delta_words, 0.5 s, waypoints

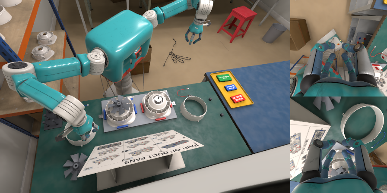R -212 634 213, 1 100 1, -5 -1 100, 28, tips 0 -21 123, 21 0 123, 0 21 123, -21 0 123. L 347 584 826, 0 100 -1, 91 0 -42, 27, tips 0 20 123, 21 0 123, 0 -20 123, -20 0 123. Base. Camera 764, 5 84 54, 100 -6 0

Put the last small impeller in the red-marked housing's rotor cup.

R left 63 down 51 near 124 tipnear 1 tipleft 1 open 1t500500500i501500500m500500500r500500500 L right 0 open 1t500501500i501500500m500499500r499500500 B500500500
